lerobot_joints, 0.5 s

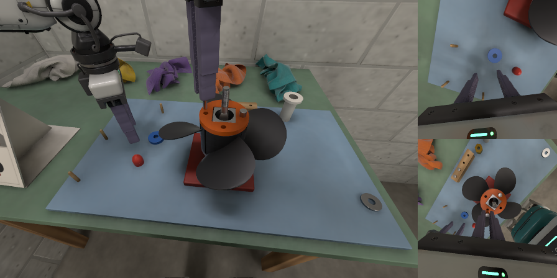R joints 144 5 -114 80 -35 89 -52, 389 7 209, 0 0 -100, -92 -40 0, 12. L joints 122 39 -117 99 -66 82 -14, 464 202 42, -1 0 -100, -91 -41 0, 56. Torso joints 267. Base. Head 0 48. Camera 149 0 355, 67 0 -74, 0 -100 0
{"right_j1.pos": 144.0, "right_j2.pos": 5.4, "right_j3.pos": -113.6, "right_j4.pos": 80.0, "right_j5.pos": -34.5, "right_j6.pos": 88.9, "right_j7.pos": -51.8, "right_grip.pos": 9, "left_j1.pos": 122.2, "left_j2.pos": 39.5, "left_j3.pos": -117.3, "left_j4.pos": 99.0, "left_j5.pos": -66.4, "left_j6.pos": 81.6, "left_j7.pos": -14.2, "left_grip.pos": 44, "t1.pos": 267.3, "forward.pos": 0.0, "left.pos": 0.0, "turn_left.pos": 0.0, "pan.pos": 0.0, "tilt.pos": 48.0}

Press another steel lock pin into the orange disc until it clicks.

{"right_j1.pos": 143.0, "right_j2.pos": 6.0, "right_j3.pos": -114.1, "right_j4.pos": 82.6, "right_j5.pos": -35.6, "right_j6.pos": 86.4, "right_j7.pos": -51.0, "right_grip.pos": 0, "left_j1.pos": 122.2, "left_j2.pos": 39.5, "left_j3.pos": -117.3, "left_j4.pos": 99.0, "left_j5.pos": -66.4, "left_j6.pos": 81.6, "left_j7.pos": -14.2, "left_grip.pos": 44, "t1.pos": 267.3, "forward.pos": -0.1, "left.pos": 0.0, "turn_left.pos": 0.0, "pan.pos": -0.1, "tilt.pos": 47.9}
